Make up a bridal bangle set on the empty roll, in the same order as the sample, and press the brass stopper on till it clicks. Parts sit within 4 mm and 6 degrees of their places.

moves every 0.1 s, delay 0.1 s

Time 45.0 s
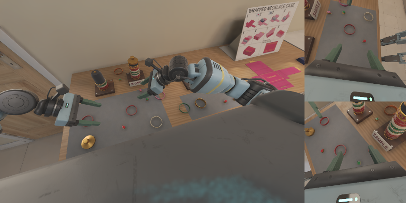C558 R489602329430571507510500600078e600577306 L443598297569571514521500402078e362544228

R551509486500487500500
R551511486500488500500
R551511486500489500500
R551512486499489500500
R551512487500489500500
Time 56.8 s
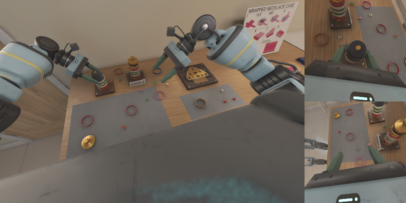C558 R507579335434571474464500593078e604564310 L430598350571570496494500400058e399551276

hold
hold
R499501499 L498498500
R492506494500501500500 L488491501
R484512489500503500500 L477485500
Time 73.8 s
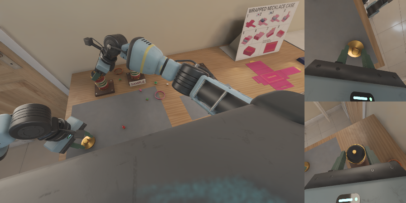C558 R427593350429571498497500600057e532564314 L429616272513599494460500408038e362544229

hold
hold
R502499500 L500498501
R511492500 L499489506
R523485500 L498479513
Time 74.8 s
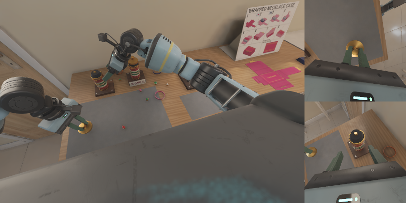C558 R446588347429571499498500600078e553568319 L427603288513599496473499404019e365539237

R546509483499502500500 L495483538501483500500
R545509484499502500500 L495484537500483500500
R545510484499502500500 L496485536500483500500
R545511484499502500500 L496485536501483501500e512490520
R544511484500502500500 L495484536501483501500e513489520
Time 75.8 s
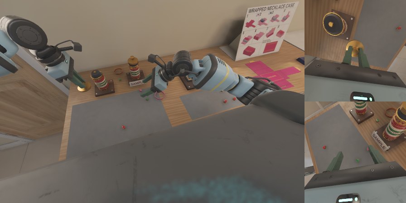C558 R489598331429571504506499600078e599576307 L421585330513599505537499407019e379531259

R501502500 L496487531501490500500e519494518
L497492520501494500500
L498496510
L499500503500499500500
L500499501
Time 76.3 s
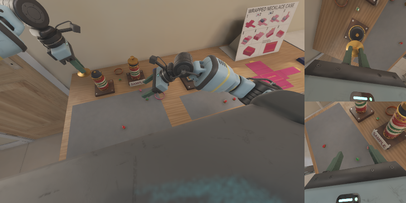C558 R490599331429571504506500600078e600576306 L420579345512599507552500414019e388529268

hold
L500500500
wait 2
L506500504
L512500507
L517500509
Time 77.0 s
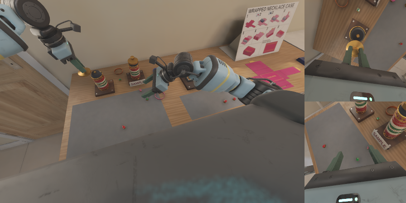C558 R490599331430571504506500600078e600576306 L420579346512599507552500415019e389529269

L517501510
L514505508
L509508506
L504507503
L501505501
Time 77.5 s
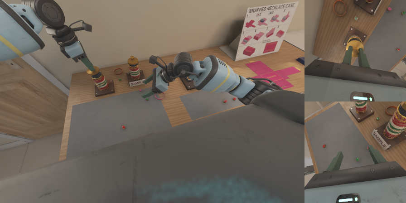C558 R490599331429571504506500600078e600576306 L428581350512599507552500415019e395530274

L500505500
L500506500
L500507500
L500509500
L500512500
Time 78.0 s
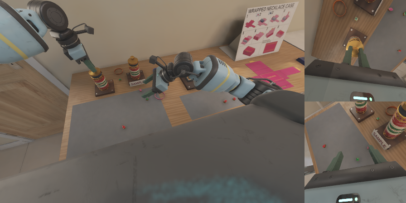C558 R490599331429571504506500600078e600576306 L428583351512599508552500415019e395531274

L500515500
hold
hold
hold
hold
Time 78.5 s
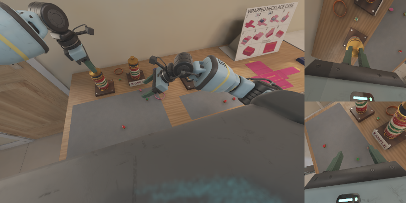C558 R490599331429571504506500600078e600576306 L428584351512599508552501415019e394532274

L500508500
L500504500
L500501500
L500499500
hold
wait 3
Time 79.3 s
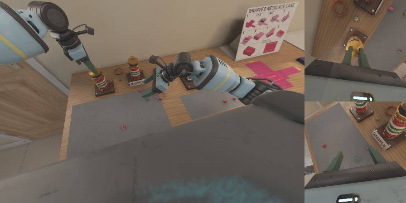C558 R490599331429571504506500600078e600576306 L428584350512599508552500415019e395532274

L500499500499500500529
L499497500499500500530
L496488498501500498500e495492496
L492481495503500495517
L483483489505500491500
L475491484507500487505
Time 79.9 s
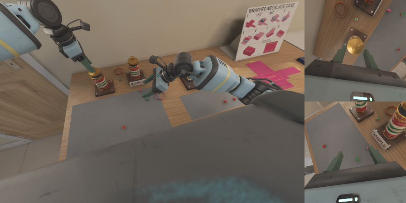C558 R490599331429571504506500600078e600576306 L426579349515598509552500415053e392529272

L471499482509500485500
L472502482509500485504
L472502483509500485500
L472502483509500484504
L472503482509500484500e478515462
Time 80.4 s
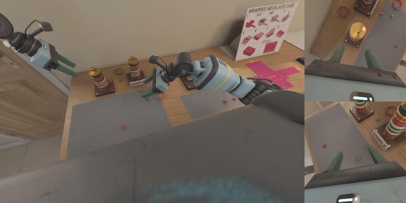C558 R490599331429571504506500600078e600576306 L412577340540588525553500415062e373537252

L472503482509500485503
L475501485508500487500
L480502488506500490500
L487502492504500493500
L493501496502501496500
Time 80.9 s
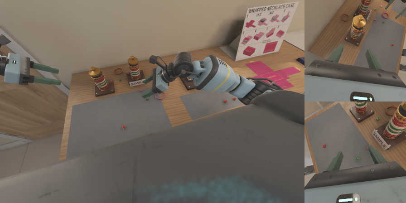C558 R490599331429571504506500600078e600576306 L398578332560570538553500415069e364544234

L497500498
L500500499500500499500
hold
L500501500
hold
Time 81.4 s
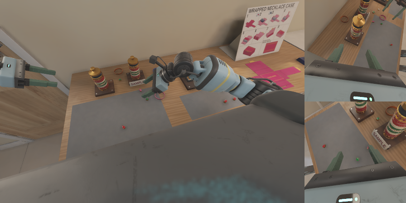C558 R490599331429571504506500600078e600576306 L396578330563567539552500415069e363545232

hold
L500500500
hold
hold
hold
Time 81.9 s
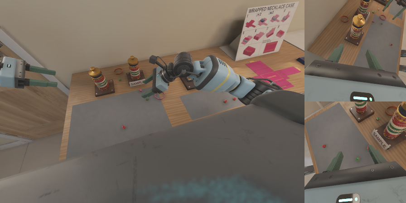C558 R490599331429571504506500600078e600576306 L396578330563567539552500415069e363545232

hold
hold
hold
hold
hold
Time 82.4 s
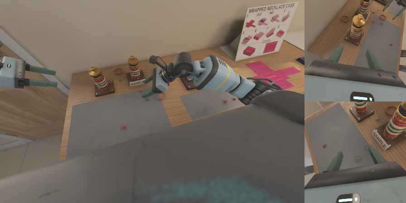C558 R490599331429571504506500600078e600576306 L396578330563567539552500415069e363545232

done
